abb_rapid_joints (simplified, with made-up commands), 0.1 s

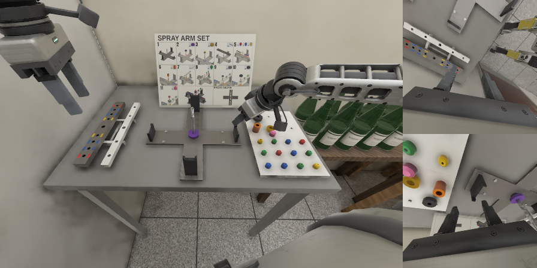R joints 98 77 -108 121 -110 56 35, 447 -302 69, 45 12 -88, -25 97 0, 54. L joints 118 30 -101 88 115 -94 -36, 459 122 239, -1 0 -100, -100 5 1, 58. Torso joints 459. Base. Head -20 46. Camera 115 -28 418, 65 -24 -72, -34 -94 0
T_ROB_R: MoveAbsJ [98.3,77.2,-108.4,121.0,-109.7,56.5,35.3], v10, fine, tool0;
T_ROB_R: g_MoveTo 53.9;
T_ROB_L: MoveAbsJ [118.1,29.9,-101.5,88.4,114.6,-93.8,-36.0], v10, fine, tool0;
T_ROB_L: g_MoveTo 57.9;
Set_torso [458.8];
Set_base [0.0,0.0,0.0];
Set_head [-20.0,46.4];

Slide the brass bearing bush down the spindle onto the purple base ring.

T_ROB_R: MoveAbsJ [97.4,82.4,-107.2,122.8,-116.9,62.8,53.1], v400, fine, tool0;
T_ROB_L: MoveAbsJ [111.7,30.4,-100.5,85.0,108.9,-92.5,-59.8], v300, fine, tool0;
